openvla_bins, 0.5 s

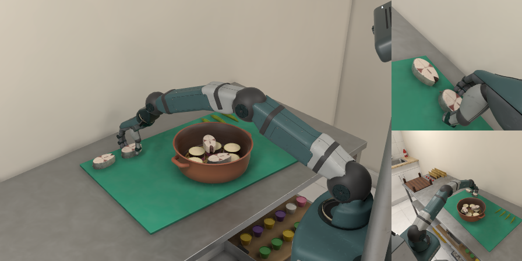R -230 61 1914, -5 88 47, -75 -34 57, 54, tips 15 12 125, 21 82 126, 4 80 126. Base. Camera 1080, 0 -86 -52

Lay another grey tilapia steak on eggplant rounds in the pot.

128 130 130 128 128 128 69 128 133 128 128 121 128 128 121 128 128 128 128
